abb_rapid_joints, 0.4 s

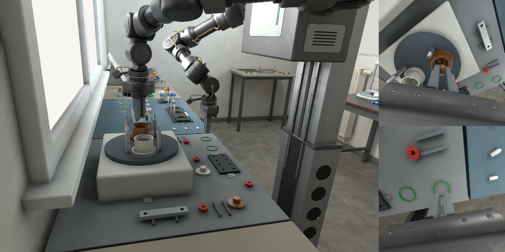R joints 60 36 -124 128 -61 -50 -5, 227 -252 48, 0 0 -100, 3 -100 0, 9. L joints 86 -13 -110 61 -71 6 -58, 531 -55 185, 0 0 -100, -69 -72 0, 13. Torso joints 893. Base. Camera 554 829 454, -21 -92 -33, -98 21 4
T_ROB_R: MoveAbsJ [60.3,35.6,-123.9,128.4,-60.8,-49.9,-4.6], vmax, fine, tool0;
T_ROB_R: g_MoveTo 8.9;
T_ROB_L: MoveAbsJ [86.0,-13.2,-110.5,60.6,-71.0,5.9,-58.1], vmax, fine, tool0;
T_ROB_L: g_MoveTo 13.5;
Set_torso [893.3];
Set_base [0.0,0.0,0.0];

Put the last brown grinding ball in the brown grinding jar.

T_ROB_R: MoveAbsJ [57.7,36.6,-122.9,124.6,-56.9,-50.0,-11.0], vmax, fine, tool0;
T_ROB_R: g_MoveTo 9.5;
T_ROB_L: MoveAbsJ [84.3,-13.5,-111.6,59.1,-69.7,5.3,-58.9], vmax, fine, tool0;
T_ROB_L: g_MoveTo 8.6;
Set_base [0.2,0.0,0.0];
